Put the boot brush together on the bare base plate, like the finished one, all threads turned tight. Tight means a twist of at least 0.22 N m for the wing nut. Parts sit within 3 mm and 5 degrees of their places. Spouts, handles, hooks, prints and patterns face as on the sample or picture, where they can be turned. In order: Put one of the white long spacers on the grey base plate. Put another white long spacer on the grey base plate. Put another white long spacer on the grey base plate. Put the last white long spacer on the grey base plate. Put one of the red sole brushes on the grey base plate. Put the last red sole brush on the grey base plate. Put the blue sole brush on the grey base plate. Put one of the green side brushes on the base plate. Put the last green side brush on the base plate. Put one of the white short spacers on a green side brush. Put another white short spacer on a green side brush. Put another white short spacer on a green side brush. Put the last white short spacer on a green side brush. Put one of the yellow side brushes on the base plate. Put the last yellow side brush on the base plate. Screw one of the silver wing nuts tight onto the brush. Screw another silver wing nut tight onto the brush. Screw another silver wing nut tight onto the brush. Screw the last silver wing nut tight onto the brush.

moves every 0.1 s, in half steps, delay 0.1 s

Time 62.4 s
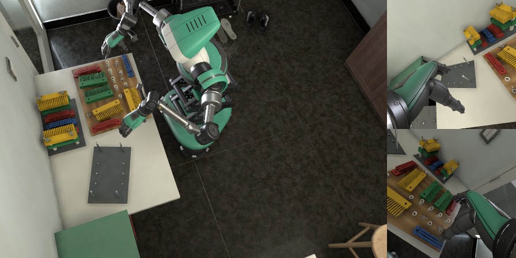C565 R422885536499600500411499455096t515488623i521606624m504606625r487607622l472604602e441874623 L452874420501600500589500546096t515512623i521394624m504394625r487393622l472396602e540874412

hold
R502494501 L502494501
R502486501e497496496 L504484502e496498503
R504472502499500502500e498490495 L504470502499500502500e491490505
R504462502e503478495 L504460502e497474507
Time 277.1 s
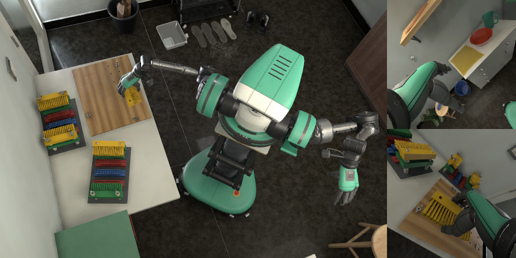C565 R442896476499600500411499455065t517507625i521587626m504587625r488587622l473586610e542876496 L659822332500600500494500600096t515512623i521394624m504394625r487393622l472396602e710822404

R482490392500472500500t502557481i499466494r500492499l500499500
R482496388500472500500
R482498388500472500500
R481498390500470500500
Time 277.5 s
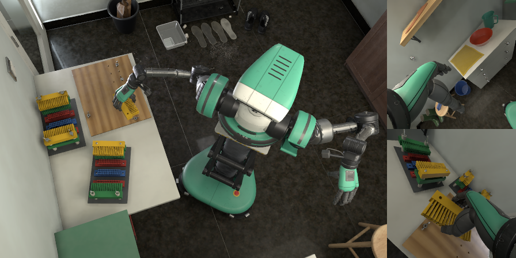C565 R438895453499600500422500438065t516507625i521587626m504587625r487587622l473586610e530876495 L659822332500600500494500600096t515512623i521394624m504394625r487393622l472396602e710822404

R481498390497470501500
R481498390497472501500
R481498390500472500500
R482498388500472500500t501557481r501491499l500498500
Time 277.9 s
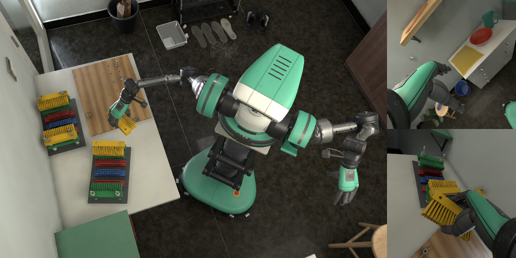C565 R434895431499600500436500423065t516507625i521587626m504587625r487587622l473586610e516876492 L659822332500600500494500600096t515512623i521394624m504394625r487393622l472396602e710822404

R482498388499470502500
R481496390497470501500
R481496390497472501500
R481498390499472502500
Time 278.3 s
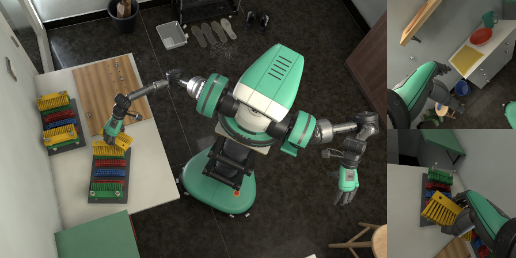C565 R431894408499600500453500412065t516507625i521587626m504587625r488587621l473586609e499872484 L659822332500600500494500600096t515512623i521394624m504394625r487393622l472396602e710822404

R482498388499470502500
R482496388498470499500
R482496388498472499500
R482498388497472501500l501497500
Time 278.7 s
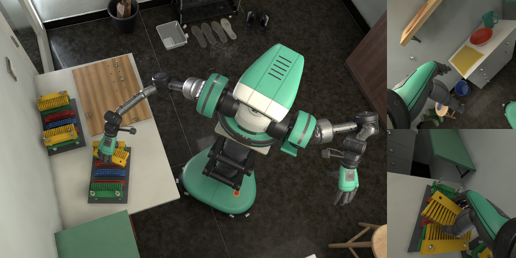C565 R427894385500600501473501404065t516507625i521587626m504587625r488587621l473586609e483863473 L659822332500600500494500600096t515512623i521394624m504394625r487393622l472396602e710822404

R482498392497474501500
R482496403497476501500
R482496412497478501500
R486496416497478501500l500497501
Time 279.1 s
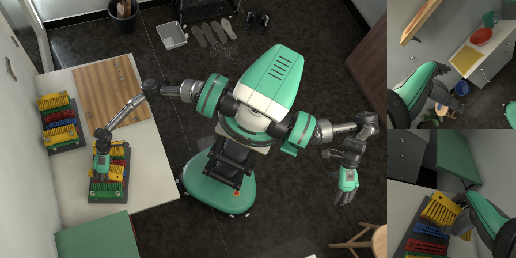C565 R422894366500600501490501401065t516507625i521587626m504587625r488587621l473585609e473857455 L659822332500600500494500600096t515512623i521394624m504394625r487393622l472396602e710822404

R492498423497480501500
R495504445497486501500
R497512468499492502500
R500516487
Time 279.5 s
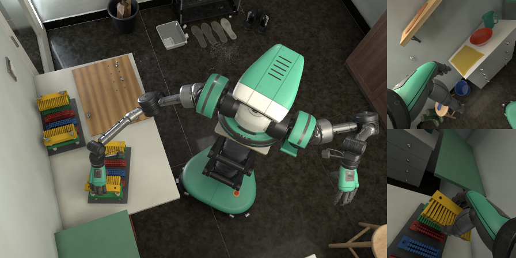C565 R421895355500600501500501400065t516507625i521587626m504587625r488587621l473585610e472859441 L659822332500600500494500600096t515512623i521394624m504394625r487393622l472396602e710822404

R499514497
R500510500t501557481l500498500
R500502500
hold
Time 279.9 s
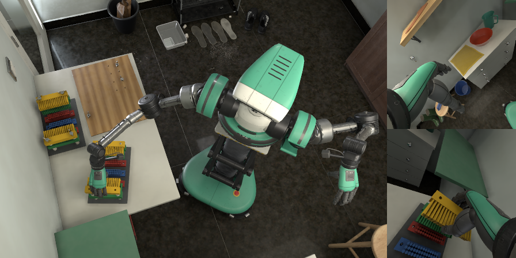C565 R420897354499600500500500400065t515507625i521587626m504587625r488587621l473585609e473860440 L659822332500600500494500600096t515512623i521394624m504394625r487393622l472396602e710822404

hold
hold
R499504502500496500500
R498512504502494501500
R499516502
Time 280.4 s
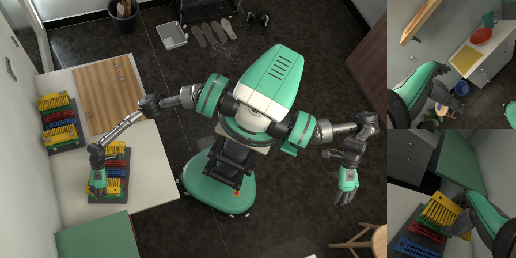C565 R420899354499600501503501400065t515507625i521587626m504587625r488587621l473585609e473860439 L659822332500600500494500600096t515512623i521394624m504394625r487393622l472396602e710822404

R500514500
R500514500
R500514500
R500514500
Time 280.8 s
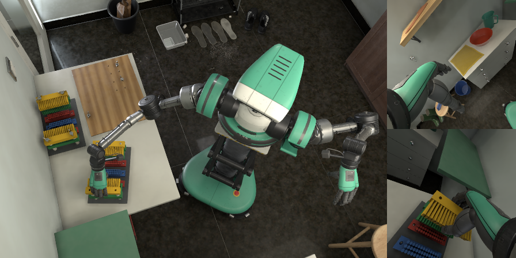C565 R420902354499600501503501400065t515507625i521587626m504587625r488587621l473585609e473861439 L659822332500600500494500600096t515512623i521394624m504394625r487393622l472396602e710822404

R500514500
hold
hold
hold
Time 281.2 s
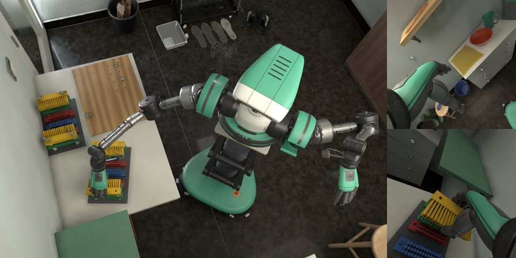C565 R420904354499600501503501400065t515507625i521587626m504587625r488587621l473585609e474862439 L659822332500600500494500600096t515512623i521394624m504394625r487393622l472396602e710822404

hold
Rm501482497r500491500l500496501
hold
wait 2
R502508501l500498500
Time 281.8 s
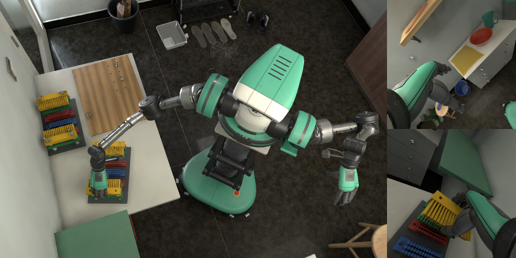C565 R420904354499600501503501400065t515507625i521587626m504587625r487587622l473584610e474862439 L659822332500600500494500600096t515512623i521394624m504394625r487393622l472396602e710822404

R502518501
R500524500
R500520500
R501516498
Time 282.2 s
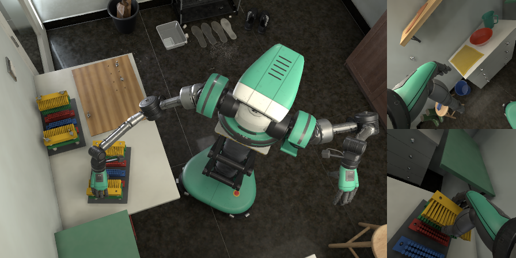C565 R420908354499600501503501400065t515507625i521587626m504587625r487587622l473584609e474863438 L659822332500600500494500600096t515512623i521394624m504394625r487393622l472396602e710822404

R501512498
R500506500l500497501
hold
hold
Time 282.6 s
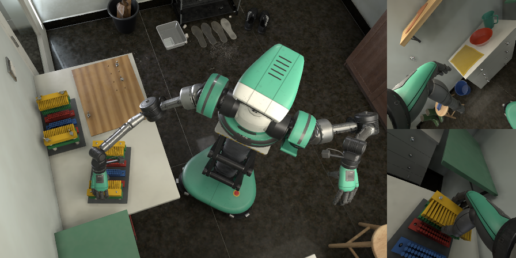C565 R420910354498600501503501400065t515507625i521587626m504587625r487587622l473585609e475864438 L659822332500600500494500600096t515512623i521394624m504394625r487393622l472396602e710822404

hold
hold
R500502500
hold
hold
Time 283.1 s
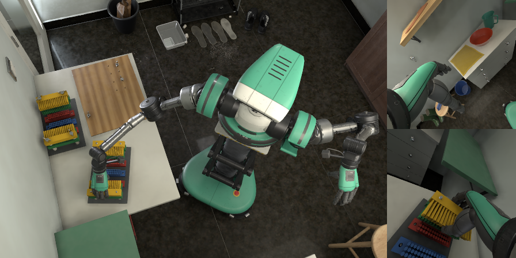C565 R420910354498600501503501400065t515507625i521587626m504587625r487587622l473585610e475864438 L659822332500600500494500600096t515512623i521394624m504394625r487393622l472396602e710822404

hold
R500502500t500544490i500474497m500486498r500493500l500498500
Rt499516499i500491500m500495500r500498500l500499500
Rt500499500i500501500m500501500r500501500l500501500
Ri500502500r500502500l500499501
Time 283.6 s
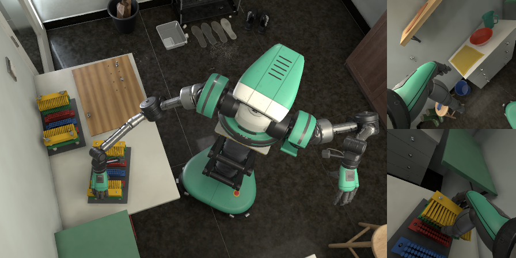C565 R420910354498600501503501400067t515505625i521587626m504588625r487587622l473585609e475864438 L659822332500600500494500600096t515512623i521394624m504394625r487393622l472396602e710822404

Rt500499500i500502500m500502500r500502500l500500501
Rt500499500i500502500m500502500r500503500l500500501
Rt500497499i500505500m500506500r500506500l500504499
Rt500490499i500511500m500510500r500510500l500512496
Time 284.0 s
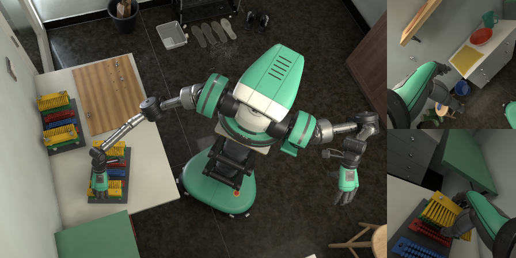C565 R420910354499600501503501400072t515503625i521590626m504590625r487590622l473587610e475864438 L659822332500600500494500600096t515512623i521394624m504394625r487393622l472396602e710822404

Rt500492499i500510500m500510500r500509500l499512495
Rt500497500i500505500m500504500r500504500l499508497
R500496500t500502501i500499500m500499500r500499500l499503499
R500484500i500496500m500497500r500497500
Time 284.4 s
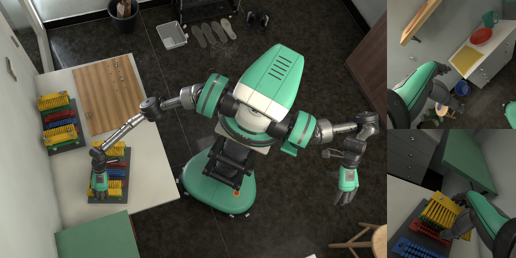C565 R420910354499600501503501400090t515496624i521601626m504600625r487600622l473596607e475864438 L659822332500600500494500600096t515512623i521394624m504394625r487393622l472396602e710822404

R500470500t500502500i500496499m500496500r500497500
R500464500i500497500
R500466500i500498500
R500478500i500499500
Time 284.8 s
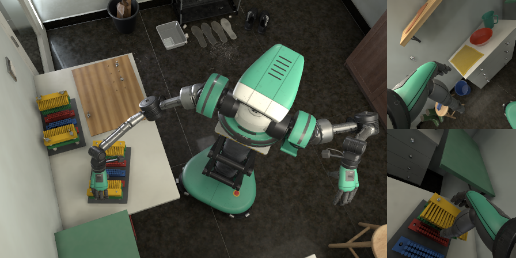C565 R420905354498600501503501400082t515498624i521596626m504595625r487596622l472597606e474862439 L659822332500600500494500600096t515512623i521394624m504394625r487393622l472396602e710822404

hold
hold
R499500502
Rt500499500i499502500m500494499r500498500
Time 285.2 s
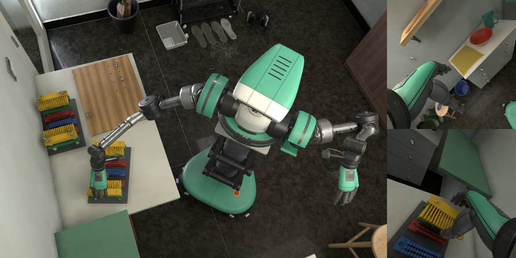C565 R420903354499600501503501400082t515498624i521595625m504595625r487596622l472597606e473862439 L659822332500600500494500600096t515512623i521394624m504394625r487393622l472396602e710822404

Rt500496500i497505500m500473491r500481497l501492503
Rt500492500i495508499m501458474r501456482l504466502
Rt500491499i495508498m502461458r502450458l507444481
Rm502477461r502468453l505453457
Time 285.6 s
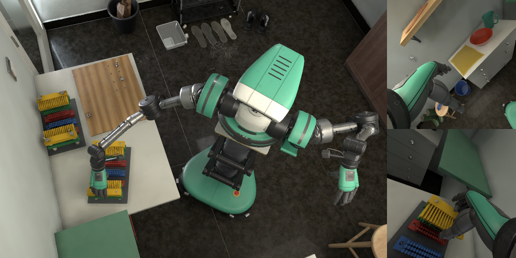C565 R420903355499600501503501400073t515490624i516604624m505552598r488551602l477559606e473862439 L659822332500600500494500600096t515512623i521394624m504394625r487393622l472396602e710822404

Rr501488469l502479457
Rm500497491l500500475
Rm500499497r501500497l500501492
R502496501t500502501i500492502r501501495l501501495
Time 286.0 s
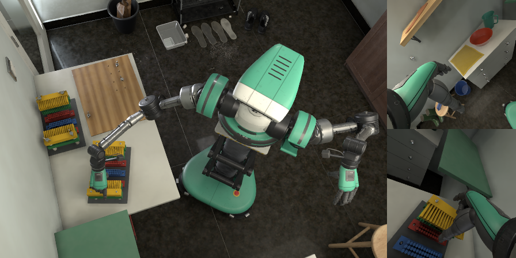C565 R420903355499600501503501400072t515488623i515606624m506543575r490540571l478539563e473862439 L659822332500600500494500600096t515512623i521394624m504394625r487393622l472396602e710822404

R503482504t500508502i500486502
R503470512t500512501i500484501r500500497
R507468532t500513501i500488500
R511476556i500489500
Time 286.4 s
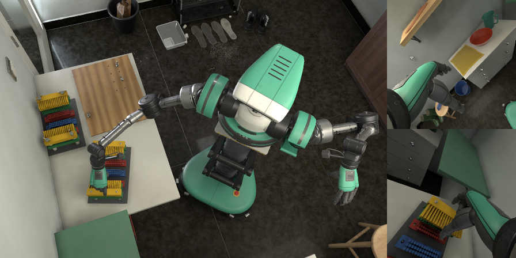C565 R421898357498600501503501400052t515499626i515588625m506543575r490540566l479539560e473860443 L659822332500600500494500600096t515512623i521394624m504394625r487393622l472396602e710822404

R517490581i500488500
R524498595t500503498i500488500
R527500601t500507499i500488500e526496600
R527500603499498497500t500510500i500495500e539516587
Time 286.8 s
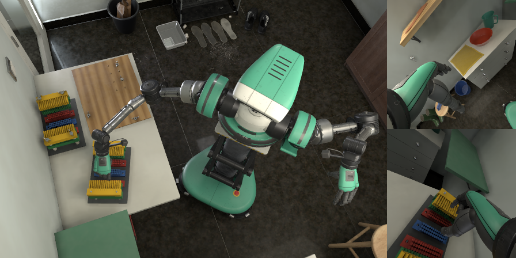C565 R426897375498600501503501400037t515507624i515574626m506543574r490540566l479539560e475858463 L659822332500600500494500600096t515512623i521394624m504394625r487393622l472396602e710822404

R525502607t500511500i500496500e550532577
R526504609501498498500t500511500i500498500
R524502613t500511500
R523502615t501508499i501489498m500500499r500500499
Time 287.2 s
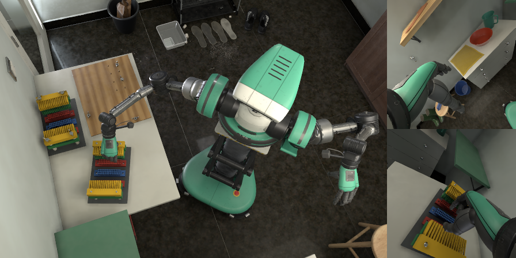C565 R431897396498600500505500400022t515520625i515570626m506543574r490540566l479539560e487865477 L659822332500600500494500600096t515512623i521394624m504394625r487393622l472396602e710822404

R524502613t500499500i500499500m500501500
R527504612t500501500i499500500m500501500
R527504612i499505500m500500501
R526504614i500502500
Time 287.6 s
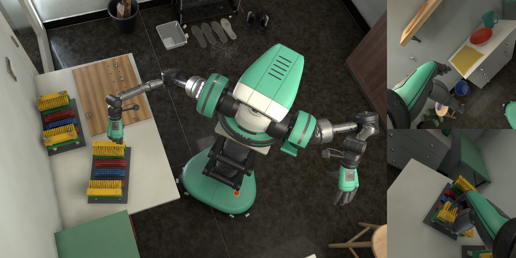C565 R437897419498600500505500400018t515523624i515568625m506544574r490540566l479539560e501871487 L659822332500600500494500600096t515512623i521394624m504394625r487393622l472396602e710822404

R524504613501498498500e561498544
R524504613t500501500e557492542
R525504611e556494535
R526508609
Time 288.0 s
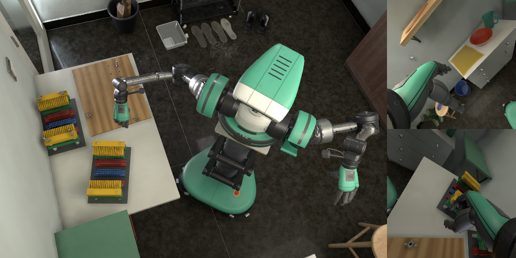C565 R442898442498600500506500400017t515524624i516569625m506544575r490540566l479539560e513871495 L659822332500600500494500600096t515512623i521394624m504394625r487393622l472396602e710822404

R524524600
R520546585
R514566560500500500500
R508582535
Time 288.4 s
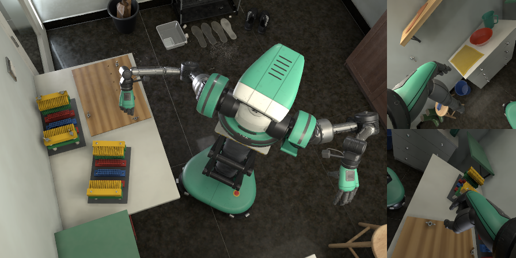C565 R446906459499600500506500400017t515524624i516569625m506544575r490540566l479539560e522872497 L659822332500600500494500600096t515512623i521394624m504394625r487393622l472396602e710822404

R502588514e512526484
R500588504501500498500e506528478
R500572500
R501554498500500500500
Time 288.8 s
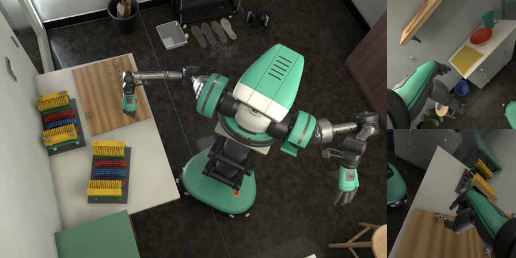C565 R446923461499600499506499400017t515524624i516569625m506544575r490540566l479539560e524877494 L659822332500600500494500600096t515512623i521394624m504394625r487393622l472396602e710822404

R501530498
hold
hold
hold
hold
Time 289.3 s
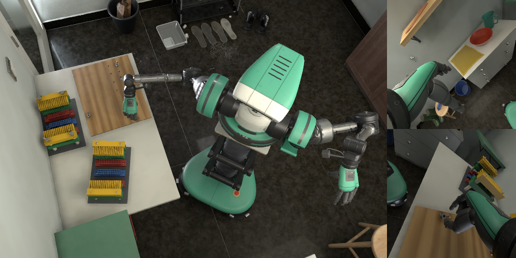C565 R446927460499600499506499400017t515524624i516569625m506544575r490540566l479539560e524878493 L659822332500600500494500600096t515512623i521394624m504394625r487393622l472396602e710822404

hold
hold
R500498500
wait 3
R500512500
R502524501
R502532501
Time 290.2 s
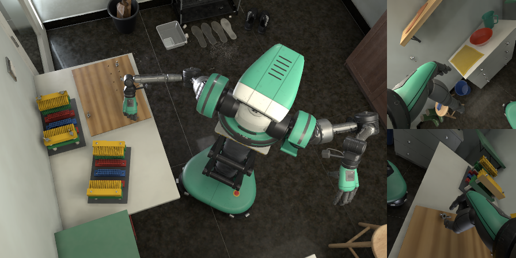C565 R446929461499600499506499400017t515524624i516569625m506544575r490540566l479539560e524878492 L659822332500600500494500600096t515512623i521394624m504394625r487393622l472396602e710822404

R500532500
R500526500
R500520500502500501500
hold
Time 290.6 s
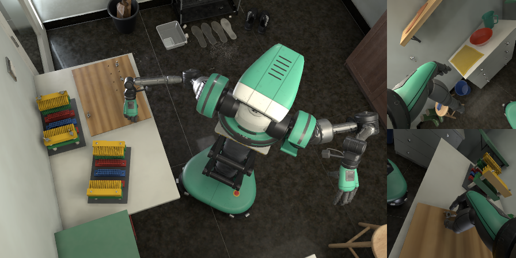C565 R446935461499600500506500400017t515524624i516569625m506544575r490540566l479539560e524879491 L659822332500600500494500600096t515512623i521394624m504394625r487393622l472396602e710822404

hold
R500500500
hold
Rt500503500i500498500
Rt500505500i500496500
Ri500496500
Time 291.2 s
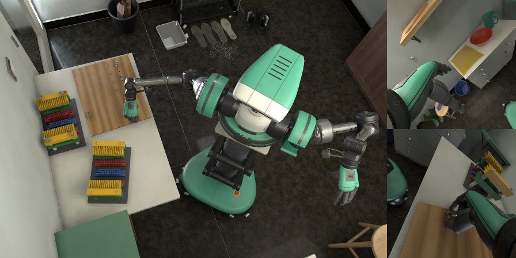C565 R446936461499600500506500400016t515525624i516568625m506544575r490540566l479539560e524879491 L659822332500600500494500600096t515512623i521394624m504394625r487393622l472396602e710822404

Rt500505500i500496500
Rt500505500i500495500
Ri500495500
Rt499504500i500494500
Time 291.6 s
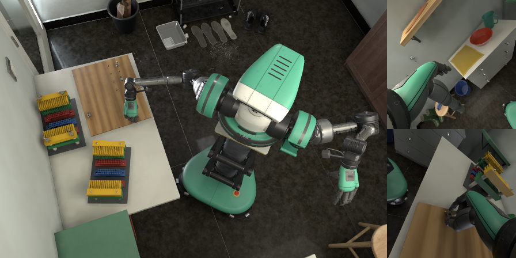C565 R446935460499600500506500400008t516531624i515565626m506544575r490540566l479539560e524879491 L659822332500600500494500600096t515512623i521394624m504394625r487393622l472396602e710822404

Rt499504500i500493500
Rt500505500i501492499
Rt501502499i501494498m500500499
Rt501506498i502490497m500500498r500500499l500500499
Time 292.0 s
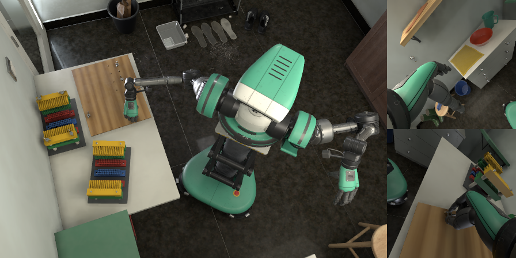C565 R446935460499600500506500400004t515534625i515563627m506544575r490540566l479539560e524879491 L659822332500600500494500600096t515512623i521394624m504394625r487393622l472396602e710822404

Rt501509497i502488496m500500497r500500497l500500497
R500498500t501510497i501490497m500500497
R500482500t501510497i501490497m500500497r500500497l501500497
R499462497500498500500m500500497r500500497
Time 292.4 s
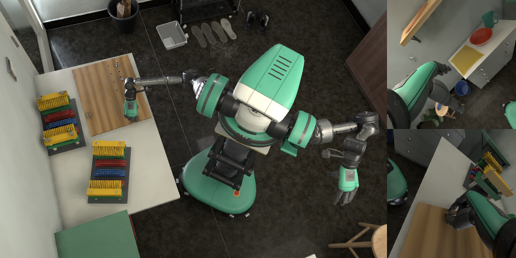C565 R446935461499600500506500400004t515534624i516561626m506544571r490540563l479539557e524879491 L659822332500600500494500600096t515512623i521394624m504394625r487393622l472396602e710822404

R496440489500494500500m500500497l501501498
R492424474500490500500m500500497r500500497l500500498
R485424447500480500500
R479432422498470499500m500500497r500501497l500500498
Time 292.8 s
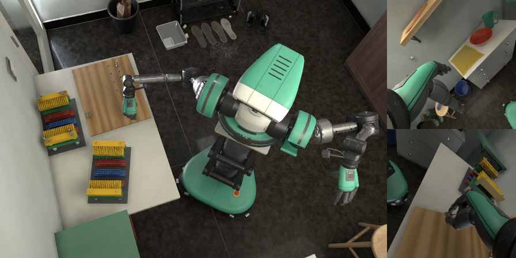C565 R445922457498600500511500401004t515534624i515561626m506544568r490540560l479540554e520876493 L659822332500600500494500600096t515512623i521394624m504394625r487393622l472396602e710822404

R475442407499464497500
R474448401501462498500m500500497l500501498
R474450400500460500500m500500497r499501499
R474448400500460500500
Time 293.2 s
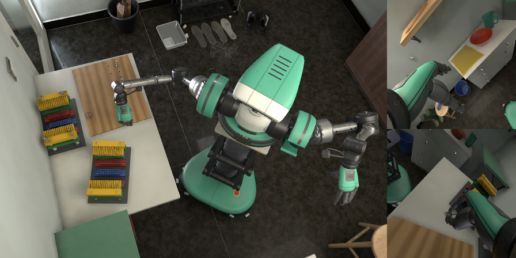C565 R440910438499600500536501407004t515534624i515561626m507544565r490541557l479540552e503872488 L659822332500600500494500600096t515512623i521394624m504394625r487393622l472396602e710822404

R474450401498462499500e410458456
R475452407498464499500m500501499r500501499l500501499e416450454
R478458419497470501500
R482466434497476501500
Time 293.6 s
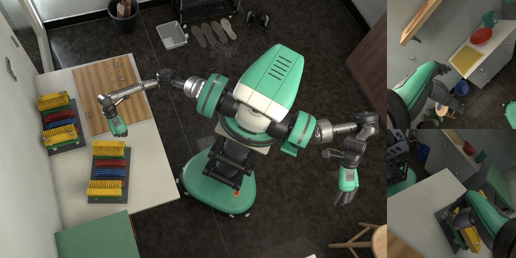C565 R435900419499600500560501420004t515534624i515561626m507545563r490542556l478541551e486863478 L659822332500600500494500600096t515512623i521394624m504394625r487393622l472396602e710822404

R489486457500484500500
R495502478500490500500
R499514493
R499514497
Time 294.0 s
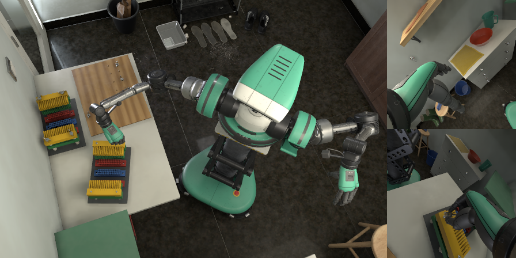C565 R433898411499600501568501427004t515534624i515561626m507545562r490542556l478542551e481859474 L659822332500600500494500600096t515512623i521394624m504394625r487393622l472396602e710822404

R500510500
hold
hold
hold
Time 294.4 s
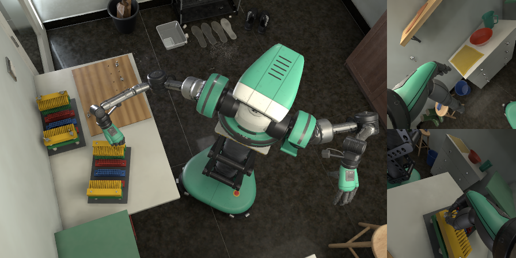C565 R433900411499600500568501427004t515534624i515561626m507545562r490542556l478542551e481860474 L659822332500600500494500600096t515512623i521394624m504394625r487393622l472396602e710822404

R500506500499500502500
R500512500
R500516500
R500514500
R500514500
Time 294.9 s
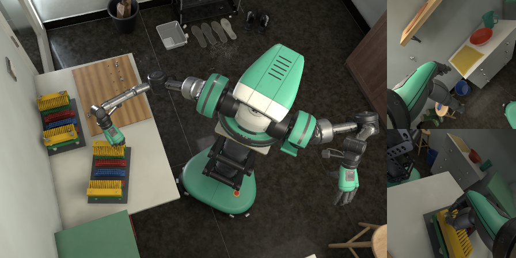C565 R433902411498600500568501427004t515534624i515561626m507545562r490542556l478542551e482861474 L659822332500600500494500600096t515512623i521394624m504394625r487393622l472396602e710822404

R500512500
R501508498
hold
hold
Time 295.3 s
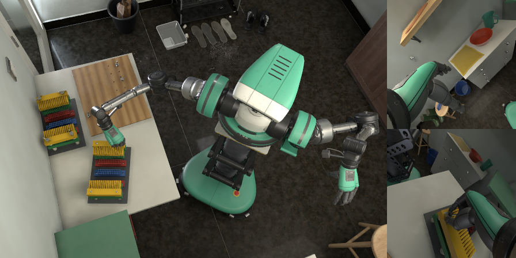C565 R433904411498600500568501427004t515533625i516560626m507545562r490542556l478542551e482861474 L659822332500600500494500600096t515512623i521394624m504394625r487393622l472396602e710822404

hold
R500502500t501505499i501496499
R496498498t499500500i500500501
R478494496t500499500i500501500
R457490497t500498500i500501500
R451492519t500497500i500500499
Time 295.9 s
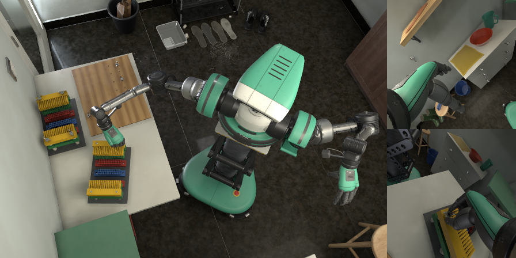C565 R430903410499600500568501427007t515532625i515563627m507545562r490542556l478542551e479858471 L659822332500600500494500600096t515512623i521394624m504394625r487393622l472396602e710822404

R461496541t500497500i500500499
R488500554t500492500i500504498m500499504r500500503l500499503
R516500552t500488500i500510498r500499504
R538500531i500510498m500499508r500497505l501498506e530518539
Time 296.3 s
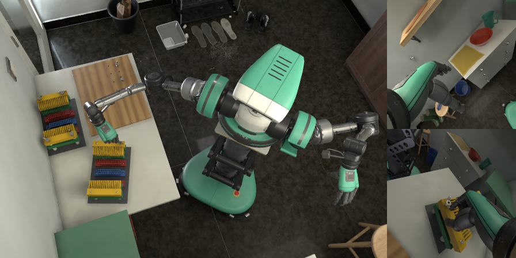C565 R425903418499600499568500426016t515526625i515570626m507544565r490542558l478541552e480858473 L659822332500600500494500600096t515512623i521394624m504394625r487393622l472396602e710822404

R548500505i501508499m500499507r500499505l500499504
R541500475m500500506r500500504l500500503
R522500453i501506500r500501503l500500502
R492500447m500500502r500500502l501499502
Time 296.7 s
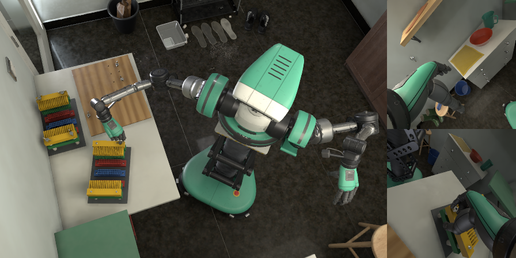C565 R433903418498600500568501427027t515518625i516576624m507543573r490540564l478540557e483861476 L659822333500600500494500600096t515512623i521394624m504394625r487393622l472396602e710822404

R466500460i499503501r500500502l501500501
R451500490l501500501
R452500517i499500501r500500501l500500501
R472502540i499497501
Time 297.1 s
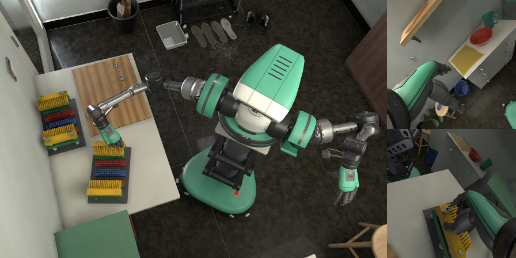C565 R426903412499600500568501427030t515518625i515582625m507543574r490541566l479539559e478856470 L659822332500600500494500600096t515512623i521394624m504394625r487393622l472396602e710822404

R497502549i499494500
R526502543i500491500
R545502526i502491500
R553500501i502494500e529520532
